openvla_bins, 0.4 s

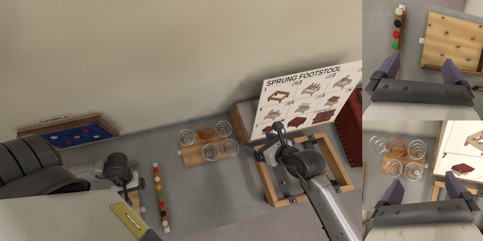R 301 90 638, -31 -20 93, 85 -49 18, 94. L -198 298 671, 14 81 58, -97 23 -8, 94. Base. Camera 872, 0 -35 -94

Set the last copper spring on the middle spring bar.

57 96 141 130 112 86 254 128 128 128 128 128 128 255 128 128 128
